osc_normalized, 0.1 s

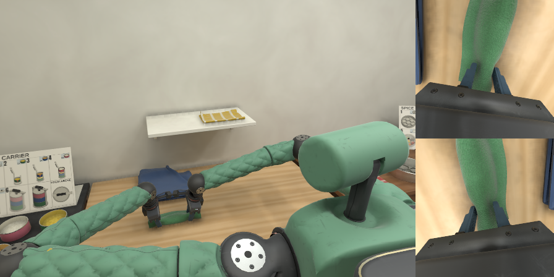R 648 332 23, 22 19 -96, 97 8 23, 37. L 637 480 22, 24 -16 -96, -97 -8 -23, 37. Base. Camera -326 397 850, 90 -15 -41, -17 -98 -2

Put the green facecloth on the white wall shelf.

[-0.001, 0.000, 0.000, 0.006, -0.019, 0.001, 0.44, 0.003, 0.001, 0.003, -0.003, -0.017, 0.000, 0.44, 0.000, 0.000, 0.000]
